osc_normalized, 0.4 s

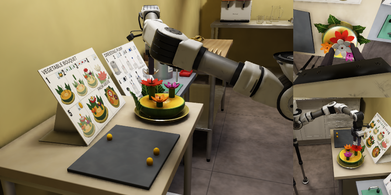R 780 -238 194, 1 0 -100, 48 -88 1, 51. Base. Camera 255 797 494, 44 -83 -34, -89 -46 -2

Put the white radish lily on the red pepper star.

[-0.009, -0.009, -0.075, 0.000, 0.000, 0.000, 0.24, 0.000, 0.000, 0.000]
